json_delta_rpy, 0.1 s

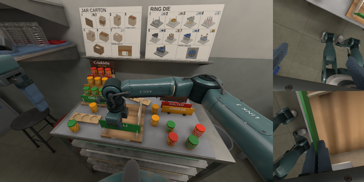R 373 65 117, -1 -1 -100, 98 -20 0, 2. L 296 293 331, 0 0 -100, 0 -100 0, 110. Base. Head -2 36. Camera 117 -4 499, 81 -3 -59, -4 -100 0

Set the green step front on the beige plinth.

{"right": {"position": {"x": -0.1, "y": -0.4, "z": -1.6}, "grip": 0.00}}
